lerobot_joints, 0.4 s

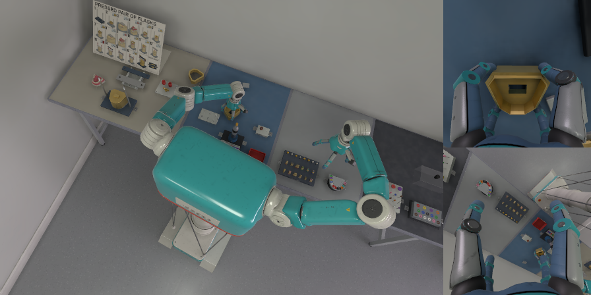R joints -16 134 31 112 -47 82 123, 338 -362 1281, 0 0 -100, 0 100 0, 126, tips 0 -73 123, 72 0 123, 0 72 123, -72 0 123. L joints 58 20 -63 57 -117 78 -108, 527 137 873, -1 -1 -100, -89 -46 1, 84, tips 0 53 124, 51 0 123, 0 -45 123, -46 0 123. Torso joints 582. Base. Camera -340 -91 2419, 38 10 -92, 47 -88 10
{"right_j1.pos": -16.2, "right_j2.pos": 134.3, "right_j3.pos": 31.0, "right_j4.pos": 111.9, "right_j5.pos": -46.9, "right_j6.pos": 81.9, "right_j7.pos": 122.5, "right_grip.pos": 100, "right_thumb_x.pos": 0.0, "right_thumb_y.pos": -72.6, "right_thumb_z.pos": 123.2, "right_index_x.pos": 72.4, "right_index_y.pos": 0.0, "right_index_z.pos": 123.3, "right_middle_x.pos": 0.0, "right_middle_y.pos": 72.4, "right_middle_z.pos": 123.3, "right_ring_x.pos": -72.4, "right_ring_y.pos": 0.0, "right_ring_z.pos": 123.3, "left_j1.pos": 58.0, "left_j2.pos": 20.3, "left_j3.pos": -62.7, "left_j4.pos": 56.8, "left_j5.pos": -116.9, "left_j6.pos": 78.4, "left_j7.pos": -108.1, "left_grip.pos": 67, "left_thumb_x.pos": 0.0, "left_thumb_y.pos": 52.7, "left_thumb_z.pos": 123.6, "left_index_x.pos": 51.4, "left_index_y.pos": 0.0, "left_index_z.pos": 123.0, "left_middle_x.pos": 0.0, "left_middle_y.pos": -45.1, "left_middle_z.pos": 123.0, "left_ring_x.pos": -46.0, "left_ring_y.pos": 0.0, "left_ring_z.pos": 123.2, "t1.pos": 582.0, "forward.pos": 0.0, "left.pos": 0.0, "turn_left.pos": 0.0}

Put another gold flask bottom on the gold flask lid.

{"right_j1.pos": -16.1, "right_j2.pos": 134.2, "right_j3.pos": 31.0, "right_j4.pos": 112.0, "right_j5.pos": -46.9, "right_j6.pos": 81.9, "right_j7.pos": 122.7, "right_grip.pos": 100, "right_thumb_x.pos": 0.0, "right_thumb_y.pos": -72.5, "right_thumb_z.pos": 123.2, "right_index_x.pos": 72.3, "right_index_y.pos": 0.0, "right_index_z.pos": 123.3, "right_middle_x.pos": 0.0, "right_middle_y.pos": 72.3, "right_middle_z.pos": 123.3, "right_ring_x.pos": -72.3, "right_ring_y.pos": 0.0, "right_ring_z.pos": 123.3, "left_j1.pos": 62.6, "left_j2.pos": 28.6, "left_j3.pos": -59.2, "left_j4.pos": 72.0, "left_j5.pos": -112.0, "left_j6.pos": 89.2, "left_j7.pos": -97.6, "left_grip.pos": 55, "left_thumb_x.pos": 0.0, "left_thumb_y.pos": 25.4, "left_thumb_z.pos": 119.7, "left_index_x.pos": 6.8, "left_index_y.pos": 0.0, "left_index_z.pos": 109.9, "left_middle_x.pos": 0.0, "left_middle_y.pos": -5.7, "left_middle_z.pos": 110.0, "left_ring_x.pos": -6.6, "left_ring_y.pos": 0.0, "left_ring_z.pos": 110.3, "t1.pos": 582.3, "forward.pos": 0.0, "left.pos": 0.0, "turn_left.pos": 0.0}
